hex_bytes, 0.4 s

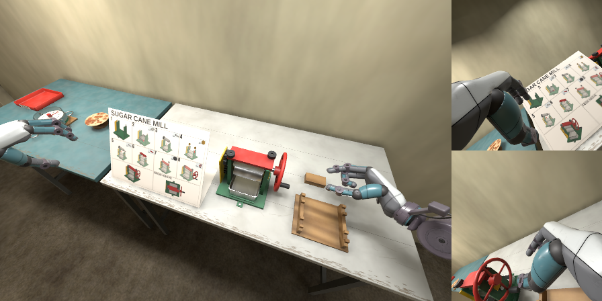R 346 486 317, -86 35 37, 39 1 92, 29, tips 21 23 153, 22 92 155, 9 54 93. L -501 396 365, 29 85 45, -45 53 -72, 71, tips 21 -12 153, 34 -104 155, 9 -104 154. Base. Head 0 48. Camera 659, 0 74 67, 100 0 0

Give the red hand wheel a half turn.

done
